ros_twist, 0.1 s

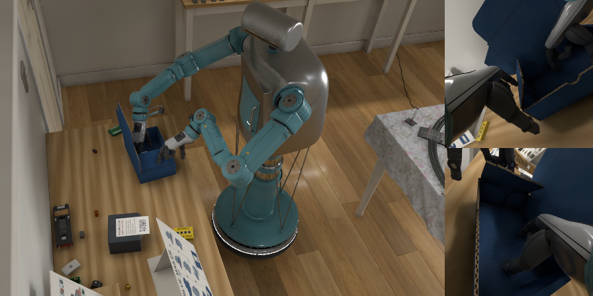R 567 -32 17, -18 11 -98, 54 84 0, 47, tips 16 3 124, 16 87 125, 6 44 72. L 488 99 85, 21 8 -97, -95 -23 -23, 68, tips 15 12 123, 15 -98 125, 6 -44 74. Base. Camera 744 1349 1453, -25 -66 -71, -96 29 7

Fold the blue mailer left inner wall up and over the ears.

right_twist: {linear: {x: 0.000, y: 0.000, z: 0.000}, angular: {x: 0.00, y: 0.00, z: 0.00}}
right_gripper: {position: 0.043}
right_thumb: {thumb_x: 0.000, thumb_y: 0.000, thumb_z: 0.000}
right_index: {index_x: 0.000, index_y: 0.000, index_z: 0.000}
right_middle: {middle_x: 0.000, middle_y: 0.000, middle_z: 0.000}
left_twist: {linear: {x: 0.000, y: 0.000, z: 0.000}, angular: {x: 0.00, y: 0.00, z: 0.00}}
left_gripper: {position: 0.068}
left_thumb: {thumb_x: 0.000, thumb_y: 0.000, thumb_z: 0.000}
left_index: {index_x: 0.000, index_y: 0.000, index_z: 0.000}
left_middle: {middle_x: 0.000, middle_y: 0.000, middle_z: 0.000}
cmd_vel: {linear: {x: 0.000, y: 0.000}, angular: {z: 0.00}}
